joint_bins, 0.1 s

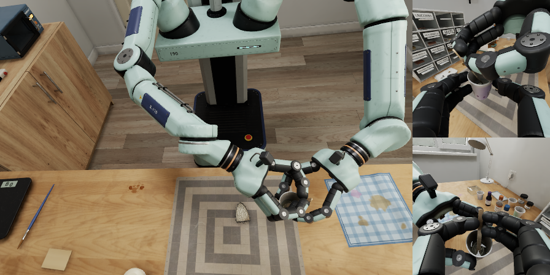R joints 9 97 82 51 122 -41 -120, 844 222 192, 37 83 -42, 91 -41 0, 3, tips 0 -15 158, 15 11 159, -15 11 159. L joints 17 62 -6 69 58 66 -61, 830 205 137, 52 -78 -34, -83 -56 0, 41, tips 0 33 176, 15 -31 178, -15 -30 178. Torso joints 532. Camera 1044 85 744, -57 -14 -81, -5 99 -14

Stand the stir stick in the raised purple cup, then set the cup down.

128 128 128 128 128 128 128 1 128 128 129 128 128 128 128 128 128 128 128 128 128 128 128 128 62 128 128 128 128 128 128 128 128 128 128
